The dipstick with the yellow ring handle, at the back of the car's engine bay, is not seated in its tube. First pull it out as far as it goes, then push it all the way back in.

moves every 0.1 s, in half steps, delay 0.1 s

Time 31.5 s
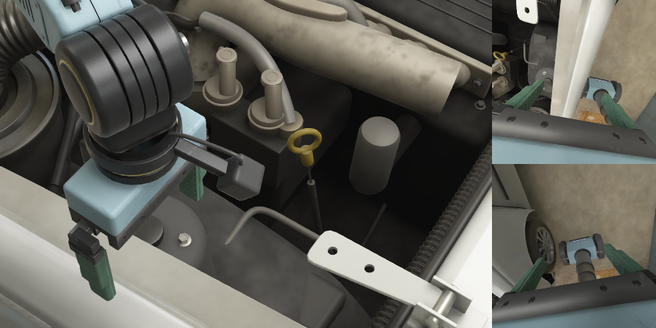C554 R425661252500600501442501418110e367618207 L482655343500600501442500418110e435600401

hold
L502500501
L507504504498496499500
L514512511496492500500e499504506
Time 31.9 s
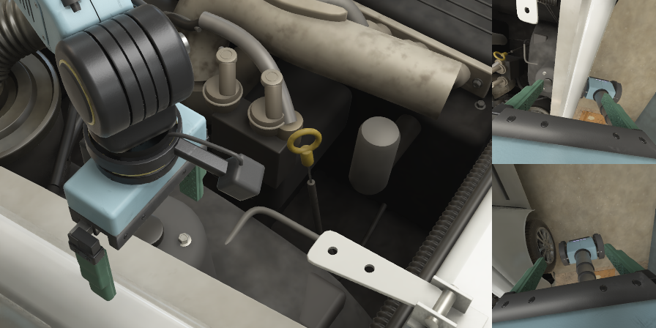C554 R425661252500600501442501418110e367618207 L482655343500600501442500418110e435600401

L525522520493488500500e495506511
L536528529489484498500e493508515
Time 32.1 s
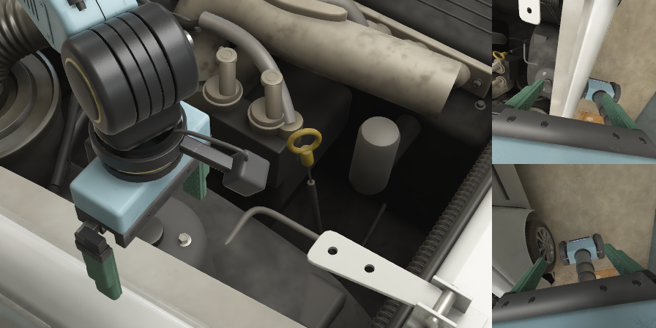C554 R425661252500600501442501418110e367618207 L483656344500600499445499417110e435601402

L544536539488478497500e493514519
L549544550487474494500e492516521
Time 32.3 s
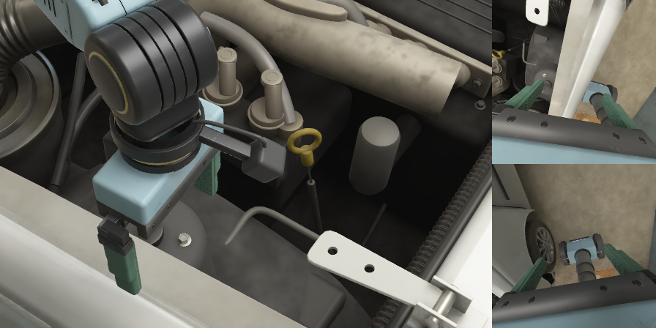C554 R425661252500600501442501418110e367618207 L487659347500600496450496414110e434601403

L556552561487472494500e491520522
L560558575486468492500e490520524
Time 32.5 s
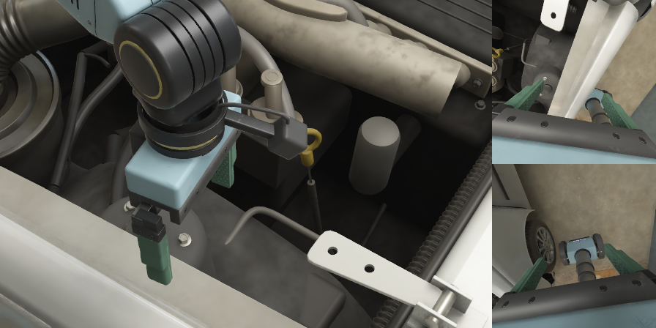C554 R425662252500600501442501418110e367618207 L492664353503600491458493409110e433603406

L561566587487466490500e488524528
L558572600491466488500e488528528
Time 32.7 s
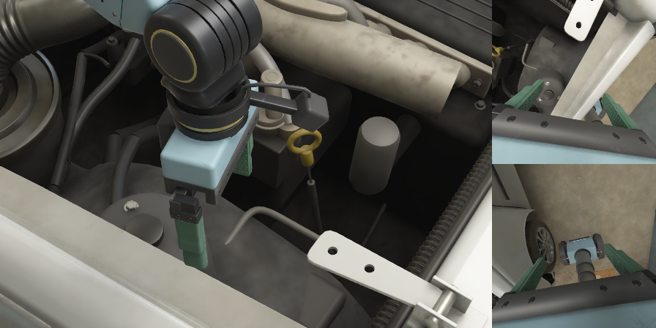C554 R425662252500600501442501418110e367618207 L498670360506599486469489406110e432606408

L551574607494466487500e489530526
L545576613497466486500e487528525
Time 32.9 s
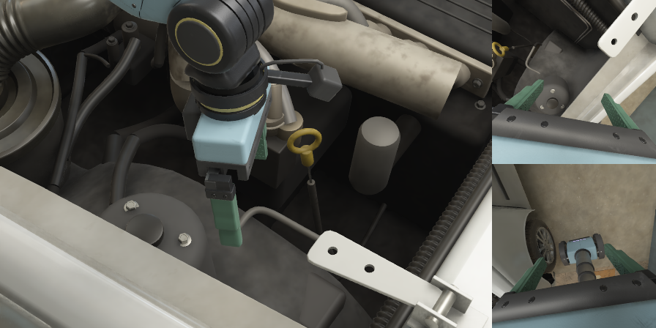C554 R425661252500600501442501418110e367618207 L504678371512598484480486403110e431609411

L538576618500468486500e489526521
L528574618502470485500e490526520
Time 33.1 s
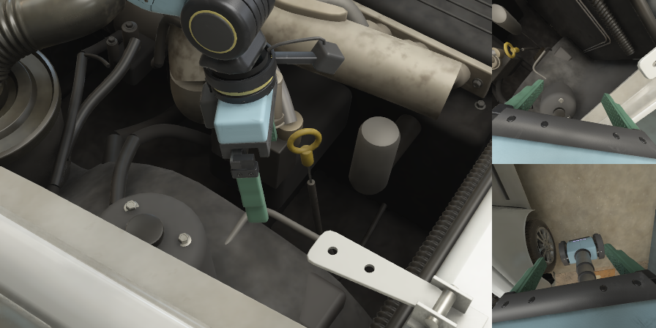C554 R425661252500600501442501418110e367618207 L509686383519597484492485401110e430612414

L518568615505474484500
L512564609507476485500
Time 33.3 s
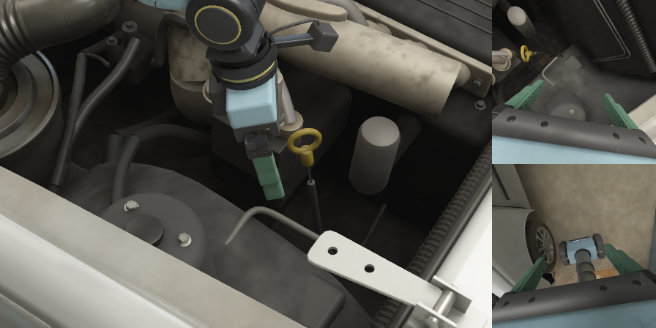C554 R425661252500600501442501418110e367618207 L512694396526596487502486401110e429615416

L506556600507480488500
L501548585508484491500
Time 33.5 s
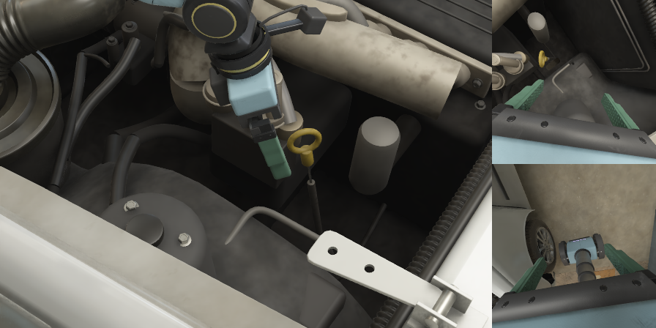C554 R425661252500600501442501418110e367618207 L514701408532594491510487401110e428618418

L497536569508488491500
L495528553507490493500
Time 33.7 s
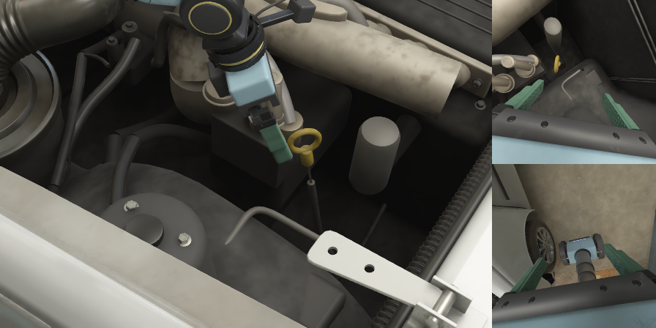C554 R425661252500600501442501418110e367618207 L514707417536593496516490402110e428621419

L496518537505494496500
L499510521503496499500
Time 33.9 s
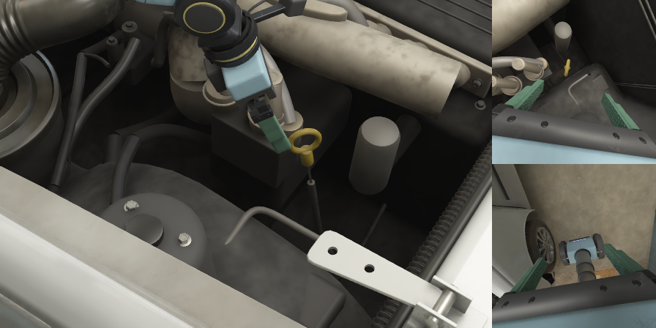C554 R425661252500600501442501418110e367618207 L513710423538592499519492402110e427621419

L500504507
hold
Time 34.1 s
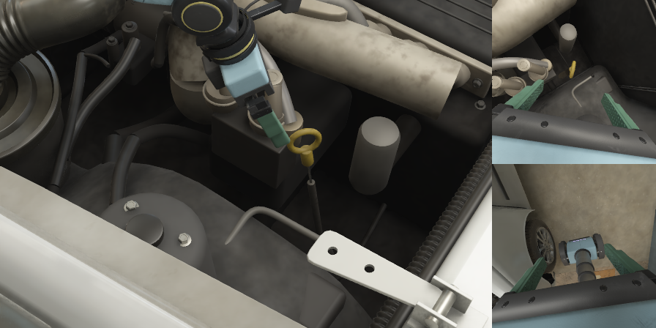C554 R425661252500600501442501418110e367618207 L513711426539592501520492402110e427622419

hold
hold
L508522503502500489482
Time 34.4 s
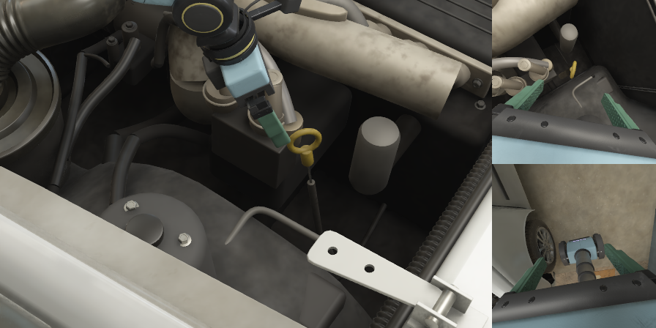C554 R425661252500600501442501418110e367618207 L513711426539592501521493402110e427622419

L518548504505498480460
L529566506508498472460
